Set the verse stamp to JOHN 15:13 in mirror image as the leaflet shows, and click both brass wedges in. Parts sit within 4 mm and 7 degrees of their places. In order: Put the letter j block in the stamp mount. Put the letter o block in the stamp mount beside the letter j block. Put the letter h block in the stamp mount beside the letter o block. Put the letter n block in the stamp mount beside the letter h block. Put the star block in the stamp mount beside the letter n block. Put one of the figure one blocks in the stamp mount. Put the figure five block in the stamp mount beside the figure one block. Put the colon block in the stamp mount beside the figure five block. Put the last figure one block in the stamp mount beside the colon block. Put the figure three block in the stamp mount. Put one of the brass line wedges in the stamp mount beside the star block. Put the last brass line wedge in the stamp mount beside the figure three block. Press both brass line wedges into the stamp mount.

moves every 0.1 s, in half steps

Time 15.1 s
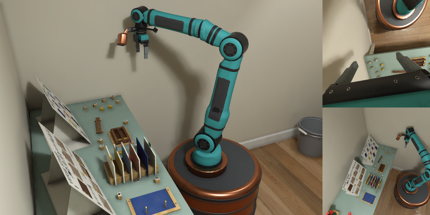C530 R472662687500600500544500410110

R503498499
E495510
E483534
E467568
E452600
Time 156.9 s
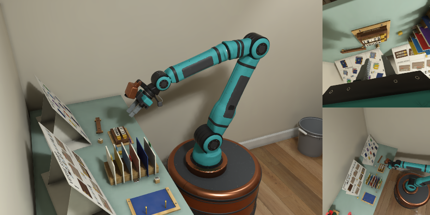C530 R458705590430567474535500406034

hold
hold
R502498501
hold
hold
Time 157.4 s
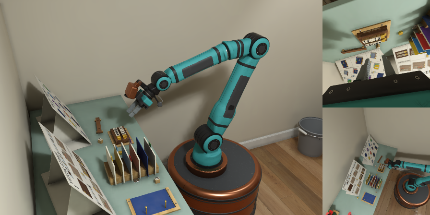C530 R458705590430567474534500406034

hold
hold
hold
hold
hold
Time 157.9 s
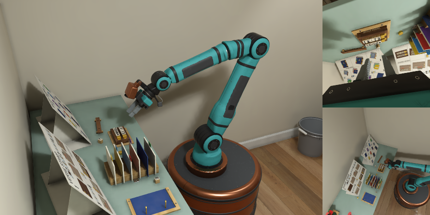C530 R458705590430567474534500406034

done
